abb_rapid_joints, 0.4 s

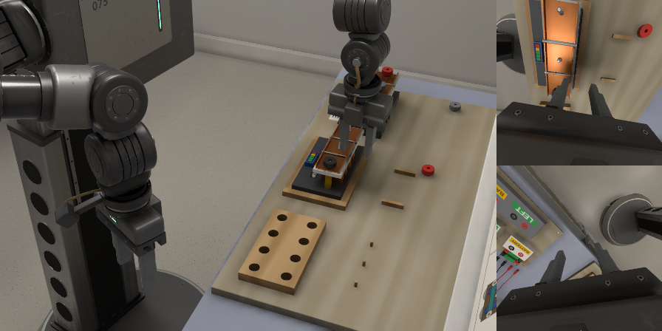R joints 120 47 -119 124 -74 13 86, 441 -325 191, 0 0 -100, -97 23 0, 55. L joints 112 25 -127 109 -58 10 -91, 503 215 126, 0 0 -100, 99 16 0, 38. Torso joints 744. Base. Camera 1039 -835 949, -49 64 -60, 80 60 -1
T_ROB_R: MoveAbsJ [119.7,47.2,-119.5,123.7,-73.6,12.8,86.2], vmax, fine, tool0;
T_ROB_R: g_MoveTo 55.1;
T_ROB_L: MoveAbsJ [112.1,25.3,-126.9,109.1,-58.2,10.4,-90.5], vmax, fine, tool0;
T_ROB_L: g_MoveTo 38.4;
Set_torso [743.6];
Set_base [0.0,0.0,0.0];

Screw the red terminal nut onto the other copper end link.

T_ROB_R: MoveAbsJ [119.6,47.1,-119.5,123.6,-73.6,12.8,86.2], vmax, fine, tool0;
T_ROB_L: MoveAbsJ [105.6,31.9,-124.0,93.7,-63.8,11.6,-65.7], vmax, fine, tool0;
Set_base [-0.1,0.0,0.0];
